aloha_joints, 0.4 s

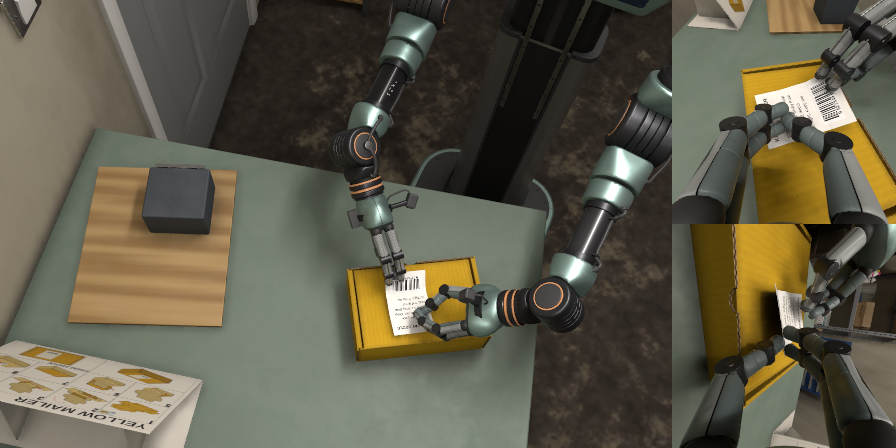R joints -5 -2 88 -129 50 112, 516 -83 109, 58 61 -54, 40 37 84, 0, tips 0 -8 146, 12 6 147, -12 7 147. L joints 19 -7 59 49 -67 2, 559 -2 106, 22 -78 -59, -96 -28 0, 0, tips 0 5 144, 12 -3 146, -12 -4 146. Torso joints 881. Base. Camera 994 21 1278, -40 -18 -90, -44 90 1
[0.334, -0.114, 1.027, 0.861, -1.176, 0.027, 0.00, 0.000, 0.005, 0.144, 0.012, -0.003, 0.146, -0.012, -0.004, 0.146, -0.094, -0.032, 1.531, -2.249, 0.867, 1.947, 0.00, 0.000, -0.008, 0.146, 0.012, 0.006, 0.147, -0.012, 0.007, 0.147, 0.881, 0.000, 0.000, 0.000]

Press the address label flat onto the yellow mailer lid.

[0.335, -0.114, 1.024, 0.862, -1.175, 0.026, 0.00, 0.000, 0.005, 0.144, 0.012, -0.003, 0.145, -0.012, -0.004, 0.146, -0.103, -0.025, 1.504, -2.193, 0.842, 2.002, 0.00, 0.000, -0.003, 0.144, 0.012, 0.003, 0.146, -0.012, 0.004, 0.146, 0.881, 0.000, 0.000, 0.000]
